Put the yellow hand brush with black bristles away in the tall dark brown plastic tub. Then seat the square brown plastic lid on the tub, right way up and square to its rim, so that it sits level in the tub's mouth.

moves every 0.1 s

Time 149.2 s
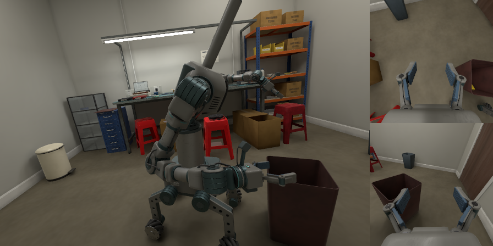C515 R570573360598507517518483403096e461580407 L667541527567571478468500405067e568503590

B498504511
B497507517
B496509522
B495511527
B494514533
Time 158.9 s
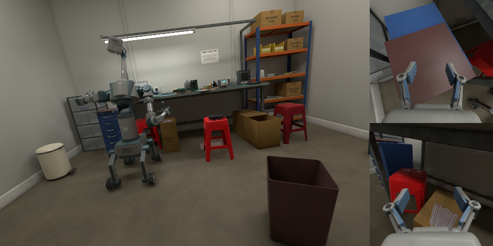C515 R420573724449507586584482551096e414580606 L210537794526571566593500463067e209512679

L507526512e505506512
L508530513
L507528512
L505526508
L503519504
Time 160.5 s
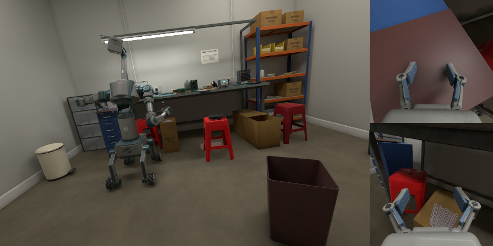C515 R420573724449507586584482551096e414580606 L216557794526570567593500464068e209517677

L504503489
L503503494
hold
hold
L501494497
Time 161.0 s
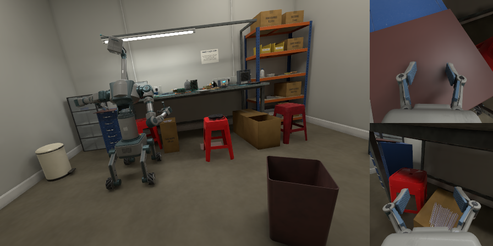C515 R420573724449507586584482551096e414580606 L217557792526570567593500464068e208516675

L501486496499500499500
L501479496501498497500
L502480494501496494471
L501486494501493490500
L501491494502491488500
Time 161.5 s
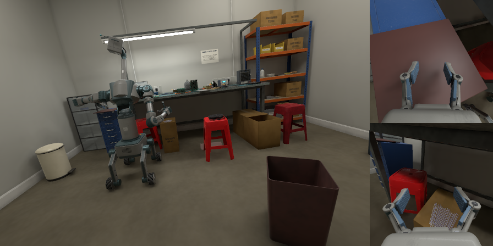C515 R420573724449507586584482551096e414580606 L217550790528567569595491470050e207514671

L502494493503490487500
L501496493503490486500
L501496493502490485500
L502496494502489485500
L501496493503489486500
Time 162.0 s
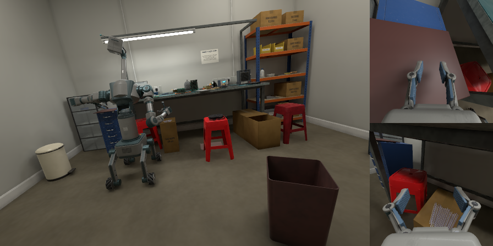C515 R420573724449507586584482551096e414580606 L218548786530556577593467488038e205512663

L501496493503490486500
L501497493502490486500
L501497494502490486500
L502496494503490486500
L501495493503490485500
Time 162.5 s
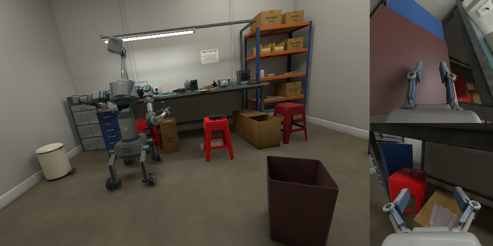C515 R420573724449507586584482551096e414580606 L218547783528543586582443503038e205509657

L501496493502490485500
L501496493502490486500
L502496493503489486500
L501496493503489486500
L501497493502490486500
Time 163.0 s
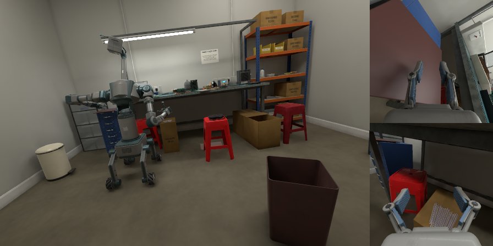C515 R420573724449507586584482551096e414580606 L218546780520532593561422514038e204506651

L501497492502490486500
L501498488503490486500
L501500484503490486500
L502502480503490486500
L502504476502490485500
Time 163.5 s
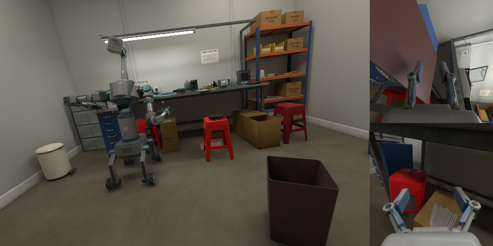C515 R420573724449507586584482551096e414580606 L218546774510524597537409519038e205508643

L502504475502490485500
L502504475502490486500
L502504476502490487500
L501503478502491488500e503505484
L501502483502493491500e503507489
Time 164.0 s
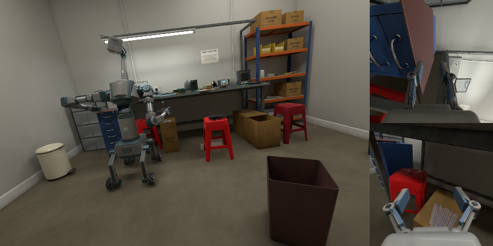C515 R420573724449507586584482551096e414580606 L219550759496518598505402519038e207510632

L501501489501496494500
L501499495500498497500
hold
hold
hold
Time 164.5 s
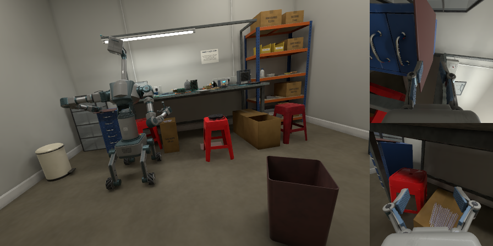C515 R420573724449507586584482551096e414581606 L219551757493518598499402518038e207511630

L500505500504500501500
L500513500507500501500
Re501500501 L500518501509500500500e497510516
L501519502510500501500e495501526
L501515506508501501500e496496532
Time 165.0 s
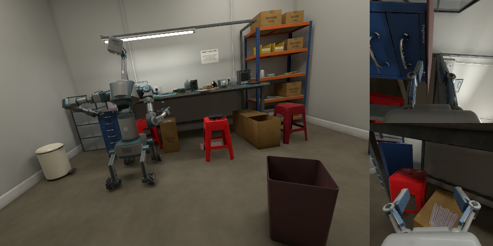C515 R420573724449507586584482551096e414581606 L219560758493504600500400504038e206514636

L501511511506501501500e496497534
L500503516e496496533
L499502520e498497529
L499499520
L500497517
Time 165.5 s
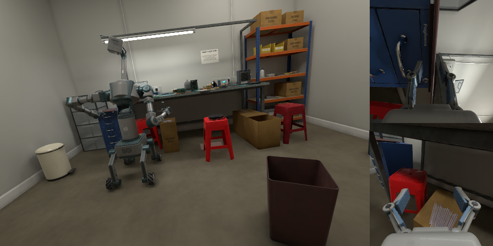C515 R420573724449507586584482551096e414580606 L218562768494500600501400500038e205513650

L500497512
L500498508
hold
hold
L500498499
L500498500500500500461
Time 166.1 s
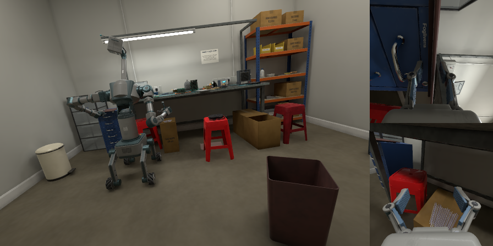C515 R420573724449507586584482551096e414580606 L218562771494500600500400500038e205513654

hold
hold
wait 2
L501497499
hold
hold
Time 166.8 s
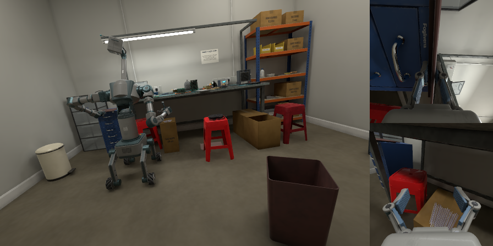C515 R420573724449507586584482551096e414580606 L218562771494500600500400500013e205513654

hold
hold
L501489498501500500500
L501480498
L501473499502499500500
L501472499503499500500
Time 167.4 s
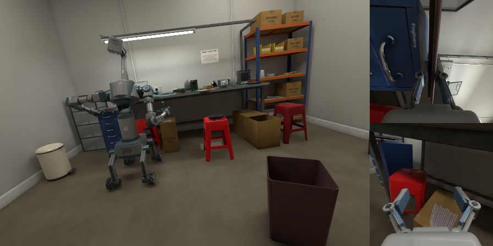C515 R420573724449507586584482551096e414580606 L218554771493500600500400500013e205512650

L501477500503500500500
L501484500
L501491499502500500500
hold
hold
hold
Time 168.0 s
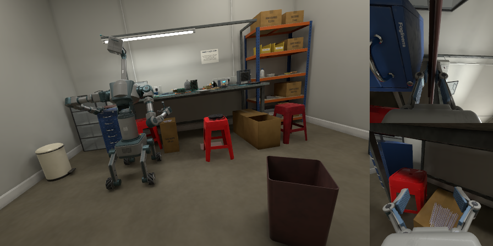C515 R420573724449507586584482551096e414580606 L218549771493498600500400498013e205512647

B499500501
B498500505
B496500511
L501497499 B493499517
B490499523
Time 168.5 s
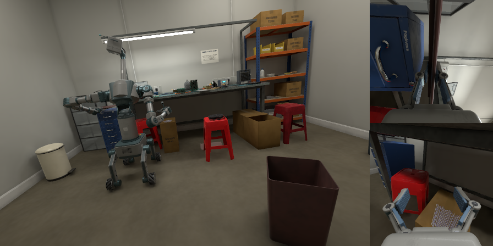C515 R417573725446507584582482554096e415580606 L214549765490498599500400498013e204512641

B488499529
B487498534
B485498539
B482498545
B479498550
